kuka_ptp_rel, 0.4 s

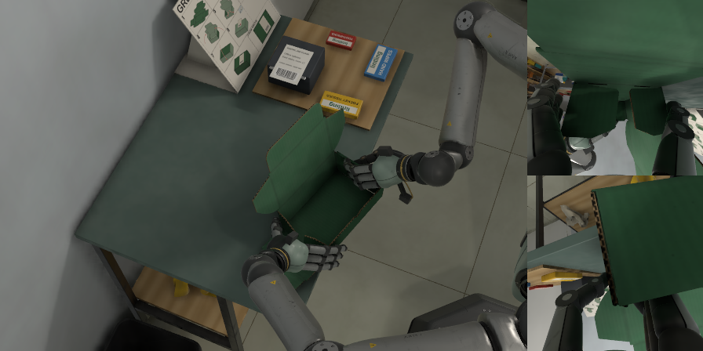R joints 79 38 -133 130 59 -90 -11, 514 -153 867, 79 -10 -61, 24 96 15, 3, tips 0 -13 142, 23 6 145, 0 7 146, -23 8 145. L joints 90 36 -122 84 -20 39 -36, 554 52 838, -14 -75 -64, 98 -17 -2, 126, tips 0 85 140, 23 -83 142, 0 -83 141, -23 -86 140. Torso joints 701. Base. Camera 284 731 2371, 24 -45 -86, -92 -40 -5

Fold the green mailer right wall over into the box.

R: PTP_REL {A1 0.07, A2 -0.48, A3 0.64, A4 -0.17, A5 -1.71, A6 -1.92, A7 0.12}
R: GRIP(0.0)
R: SET_index({index_x 0.0, index_y 0.7, index_z 1.1})
R: SET_ring({ring_x 0.0, ring_y 0.9, ring_z 0.3})
L: PTP_REL {A1 -0.02, A2 -0.14, A3 0.11, A4 0.06, A5 -0.02, A6 -0.16, A7 0.13}
L: SET_thumb({thumb_x 0.0, thumb_y 0.5, thumb_z -1.1})
L: SET_middle({middle_x 0.0, middle_y -0.2, middle_z -1.0})
